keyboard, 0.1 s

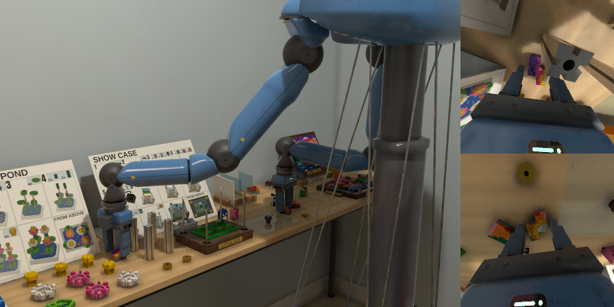R 200 577 1766, 0 100 0, -59 0 -80, 52. L -333 577 1356, 0 100 0, 85 0 -53, 53. Base. Camera 603, 0 21 98, 100 0 0

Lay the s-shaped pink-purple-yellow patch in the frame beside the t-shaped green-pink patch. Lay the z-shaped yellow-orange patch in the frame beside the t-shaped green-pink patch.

R> d1 r1 x21 L> d1 x22
